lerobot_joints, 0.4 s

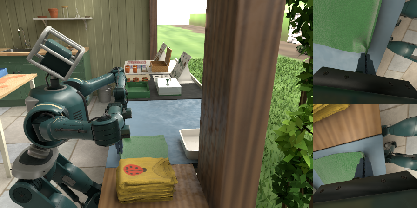R joints 103 38 -99 132 -85 83 4, 315 -106 852, 5 0 -100, -100 2 -5, 3. L joints 104 42 -100 132 96 -83 -1, 318 124 853, 3 0 -100, -100 2 -3, 3. Torso joints 264. Base. Camera 403 -1181 1454, 7 94 -33, 100 -8 -1
{"right_j1.pos": 103.1, "right_j2.pos": 38.2, "right_j3.pos": -98.6, "right_j4.pos": 132.3, "right_j5.pos": -85.3, "right_j6.pos": 82.8, "right_j7.pos": 4.1, "right_grip.pos": 2, "left_j1.pos": 104.3, "left_j2.pos": 41.9, "left_j3.pos": -99.7, "left_j4.pos": 132.5, "left_j5.pos": 95.8, "left_j6.pos": -82.9, "left_j7.pos": -1.5, "left_grip.pos": 3, "t1.pos": 264.1, "forward.pos": 0.0, "left.pos": 0.0, "turn_left.pos": 0.0}

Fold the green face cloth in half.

{"right_j1.pos": 104.2, "right_j2.pos": 38.1, "right_j3.pos": -97.3, "right_j4.pos": 129.9, "right_j5.pos": -82.7, "right_j6.pos": 84.2, "right_j7.pos": 1.8, "right_grip.pos": 1, "left_j1.pos": 105.7, "left_j2.pos": 41.6, "left_j3.pos": -98.8, "left_j4.pos": 129.5, "left_j5.pos": 99.2, "left_j6.pos": -84.2, "left_j7.pos": -4.3, "left_grip.pos": 1, "t1.pos": 264.2, "forward.pos": 0.0, "left.pos": -0.3, "turn_left.pos": 0.0}
